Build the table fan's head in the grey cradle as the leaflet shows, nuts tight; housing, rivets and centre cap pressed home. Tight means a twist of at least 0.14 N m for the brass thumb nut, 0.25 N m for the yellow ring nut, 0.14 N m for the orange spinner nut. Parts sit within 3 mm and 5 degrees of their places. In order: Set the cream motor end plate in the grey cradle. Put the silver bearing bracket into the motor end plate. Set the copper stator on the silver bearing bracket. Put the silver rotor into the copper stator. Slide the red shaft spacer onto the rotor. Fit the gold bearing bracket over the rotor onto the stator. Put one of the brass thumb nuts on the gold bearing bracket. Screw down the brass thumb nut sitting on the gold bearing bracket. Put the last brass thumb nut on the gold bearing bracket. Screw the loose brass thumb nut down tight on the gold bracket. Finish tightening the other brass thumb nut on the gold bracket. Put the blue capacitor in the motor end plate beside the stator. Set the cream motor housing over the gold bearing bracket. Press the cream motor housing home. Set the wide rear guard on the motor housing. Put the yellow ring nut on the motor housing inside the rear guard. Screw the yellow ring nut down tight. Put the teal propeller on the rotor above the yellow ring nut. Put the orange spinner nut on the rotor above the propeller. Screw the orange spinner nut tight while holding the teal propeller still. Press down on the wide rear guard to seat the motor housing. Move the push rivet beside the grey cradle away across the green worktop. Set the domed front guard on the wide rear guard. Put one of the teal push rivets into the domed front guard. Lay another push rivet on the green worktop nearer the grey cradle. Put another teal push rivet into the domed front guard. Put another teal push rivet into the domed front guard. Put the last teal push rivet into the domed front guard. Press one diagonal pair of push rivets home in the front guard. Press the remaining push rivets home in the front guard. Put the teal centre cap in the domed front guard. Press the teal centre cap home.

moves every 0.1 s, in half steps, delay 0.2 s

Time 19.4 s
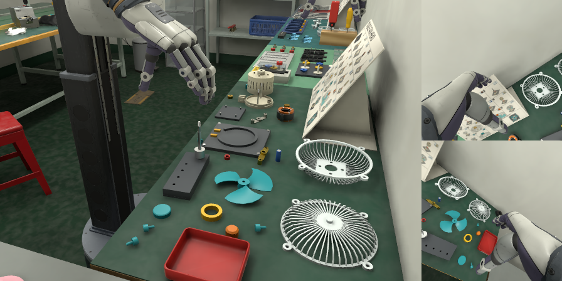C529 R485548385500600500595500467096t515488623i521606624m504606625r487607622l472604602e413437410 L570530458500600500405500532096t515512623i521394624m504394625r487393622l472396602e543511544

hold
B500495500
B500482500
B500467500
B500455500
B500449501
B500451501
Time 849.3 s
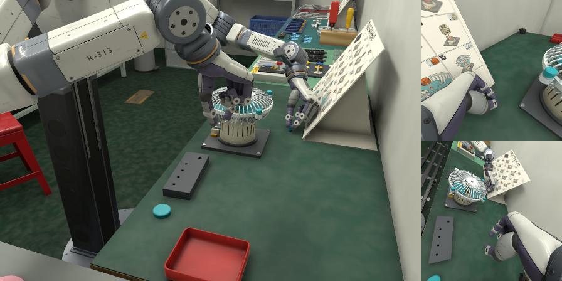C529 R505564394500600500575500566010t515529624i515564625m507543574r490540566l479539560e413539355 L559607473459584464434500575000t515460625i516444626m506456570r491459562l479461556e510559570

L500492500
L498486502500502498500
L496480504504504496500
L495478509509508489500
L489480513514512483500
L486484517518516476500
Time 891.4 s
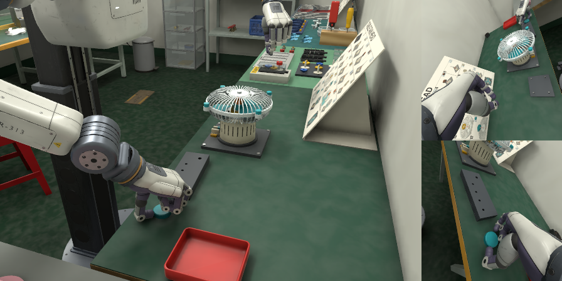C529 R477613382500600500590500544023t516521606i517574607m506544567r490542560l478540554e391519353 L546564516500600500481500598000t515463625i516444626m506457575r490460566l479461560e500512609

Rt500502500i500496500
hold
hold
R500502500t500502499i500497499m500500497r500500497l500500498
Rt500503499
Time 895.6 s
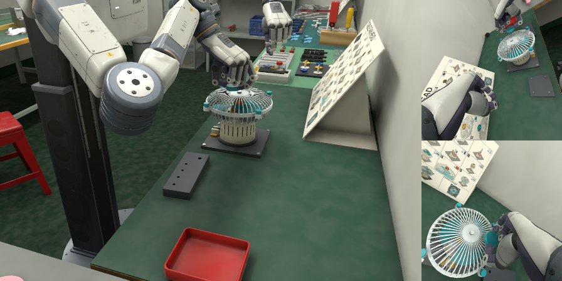C529 R514572448501600500589499455018t517524606i517570607m506544566r490541560l478540554e466552384 L547564516500600500481500598000t515463625i516444626m506457575r490460566l479461560e500512609

R519514530500514502500e541462528
R507512511e515486511
Re504494502
hold
hold
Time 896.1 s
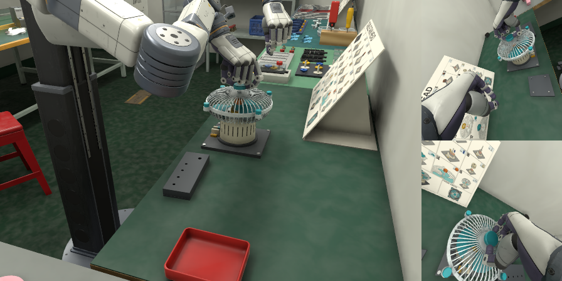C529 R519575457500600500583500444018t517524606i517570607m506544566r490541560l478540554e481538390 L547565516500600500481500598000t515463625i516444626m506457574r490460566l479461560e500512609

hold
R500500500502500500500
R500502500504500502500
R498502500504500504500e501490494
R498502502504500504500e503482494
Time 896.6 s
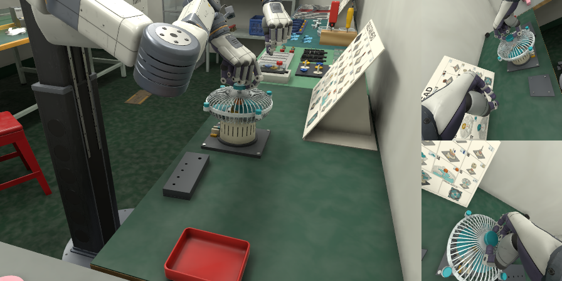C529 R519575457500600501583500444018t517524606i517570607m506544566r490541560l478540554e481537390 L547565516500600500481500598000t515463625i516444626m506457575r490460566l479461560e500512609

R500502502e505480493
R500504500502500502500e504482496
R500506500e504486496
R500506500e504486496
R500508500e506482497
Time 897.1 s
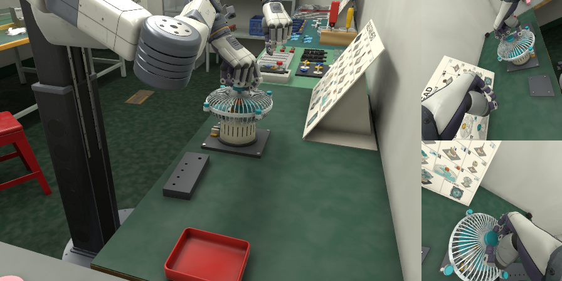C529 R518576457498600503583504444018t517524606i517570607m506544566r490541560l478540554e482534389 L547564516500600500481500598000t515463625i516444626m506457574r490460566l479461560e500512609

R500508500e506482499
R500506500e504486498
R500504500e502492500
hold
hold
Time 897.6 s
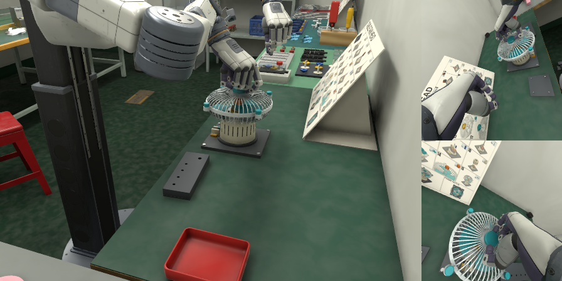C529 R518577457498600503583504444018t517524606i517570607m506544566r490541560l478540554e483530388 L547564516500600500481500598000t515463625i516444626m506457575r490460566l479461560e500512609

Rr500501499l500500499
R500502500t500501500i500499500r500501500l500500499
Rt500499500i500501500r500499500l500500501
Rt500496500i500504500r500499501l500500501
Rt498494501i499506500
Rt498488507i498513508m500500504r500500502l500500502
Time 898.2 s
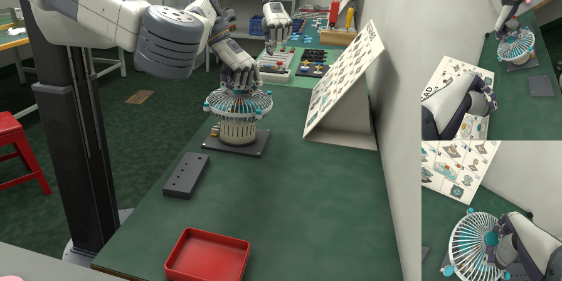C529 R518578457498600504583504444018t517524606i517570608m506544566r491541559l478540554e483530388 L547564516500600500481500598000t515463625i516444626m506457574r490460566l479461560e500512609

Ri498510508m500500506
Rt499494505m500500506r500500502
Rt499497502i499506503m500500504r500500502l500500502
Rt500499501i500506502
Ri500507502r500500502
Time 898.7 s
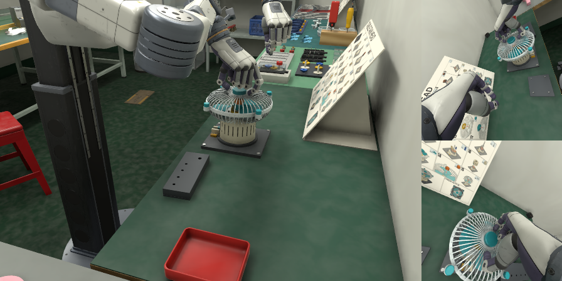C529 R518577457498600503583503444035t515511613i515579614m506544572r491540562l478540556e483530388 L546564516500600500481500598000t515463625i516444626m506457574r490460566l479461560e500512609

R500504498i500508502m500500501r500500503l501499502e502492500
R500500498e506480499
R502494498i499507502e506478499
R502488500e508472499
R500482500i499501500e508468499
